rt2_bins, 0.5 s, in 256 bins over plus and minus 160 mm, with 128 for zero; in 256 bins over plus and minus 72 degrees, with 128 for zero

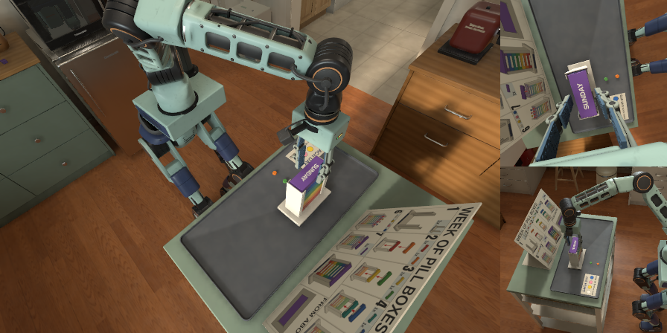R 582 17 182, 0 -1 -100, -100 4 0, 53. Camera 751 -319 717, -44 37 -82, 73 68 -9

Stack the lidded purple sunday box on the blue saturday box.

0 123 127 150 121 116 145 157
